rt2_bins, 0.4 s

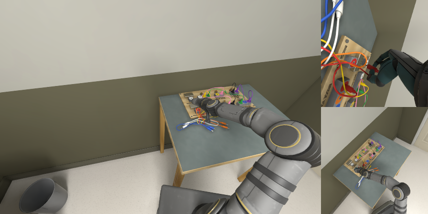R 639 19 92, 70 -34 -62, 42 91 -3, 2, tips 16 27 90, 16 47 92, 6 38 53. Base. Camera 20 170 654, 69 10 -71, 15 -99 0

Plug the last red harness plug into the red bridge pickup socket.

0 129 127 116 124 130 132 255 128 128 128 128 128 128 128 128 128 128 128 128
